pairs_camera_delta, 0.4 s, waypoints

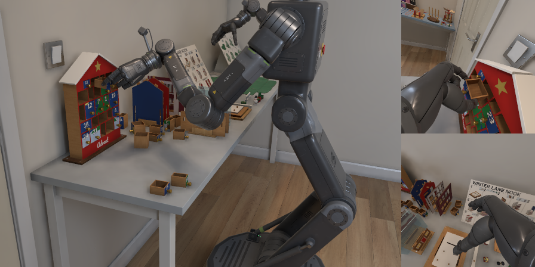R 116 -446 1893, -20 97 -14, -94 -15 32, 96, tips 15 -12 123, 21 106 124, 4 106 125, -13 107 122, -28 104 102. L -315 -181 1339, -81 42 40, 27 -34 90, 29, tips 15 -17 124, 16 -78 125, 7 -45 63, -10 -42 56, -22 -41 51. Base. Camera 587, 3 -93 -35

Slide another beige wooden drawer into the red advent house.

R: position x=+0 y=+0 z=+0 rotation rx=-0.1 ry=+0.0 rz=+0.0 | L: position x=-4 y=+1 z=+3 rotation rx=+2.1 ry=-2.1 rz=+3.1 grip=-15 thumb thumb_x=+2 thumb_y=-27 thumb_z=-6 index index_x=+2 index_y=+26 index_z=-6 middle middle_x=+0 middle_y=+0 middle_z=+0 ring ring_x=+0 ring_y=-1 ring_z=-1 little little_x=+0 little_y=-1 little_z=+0 | base forward=+0 left=+0 turn_left=+0.0
